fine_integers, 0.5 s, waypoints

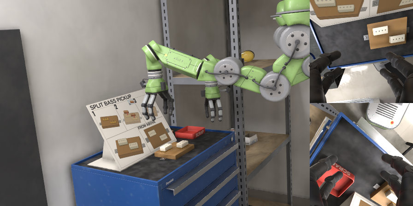R 424 -193 1072, -1 0 -100, -35 94 1, 83, tips 18 -53 147, 18 46 147, -18 46 147, -18 -46 147. L 607 121 1165, 0 0 -100, -54 -84 0, 83, tips 18 53 147, 18 -46 147, -18 -46 147, -18 47 147. Base. Camera 227 1499 1484, 27 -94 -19, -96 -26 -9
42365,-19277,107183,5630,-30855,-90,8293,1842,-5270,14703,1842,4623,14702,-1842,4623,14701,-1842,-4624,14701,60750,12083,116456,-30147,8814,43,8340,1844,5309,14694,1842,-4631,14683,-1842,-4630,14684,-1842,4658,14685,0,0,0

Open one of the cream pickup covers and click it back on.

47201,-20891,106573,14178,-28043,9,5521,1842,-3615,14703,1842,3294,14704,-1842,3294,14704,-1842,-3295,14704,60087,6037,111021,-23748,20605,6,5579,1844,3680,14695,1842,-3352,14687,-1842,-3352,14687,-1842,3278,14688,-27,-2,-1
